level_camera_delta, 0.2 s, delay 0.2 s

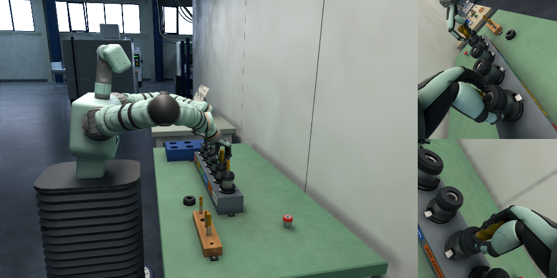R 59 412 1168, 0 100 0, 86 0 52, 13, tips 13 24 104, 21 52 106, 6 47 105. L -1 436 1450, 0 100 0, -35 0 94, 46, tips 12 -10 105, 20 -68 105, 5 -68 106. Camera 576, 0 26 97, 100 -1 0

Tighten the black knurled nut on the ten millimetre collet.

R502467497500501500511t500494500i500507500m500508500 L500500500500519500481t504460487i498519496m500517494
